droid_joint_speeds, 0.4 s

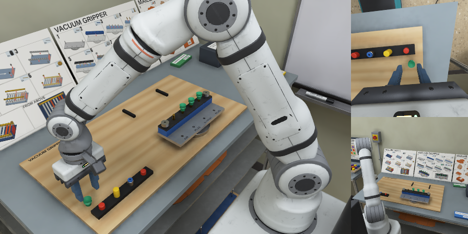R joints -36 26 110 -1 44 37, 456 288 65, 0 -1 -100, 0 100 -1, 38. Torso joints 435. Base. Camera -35 549 680, 50 -62 -60, -78 -63 1

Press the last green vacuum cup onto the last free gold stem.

[-0.02, 0.03, -0.01, 0.00, -0.02, 0.02, 0.66, 0.000, 0.000, 0.000, 0.000]
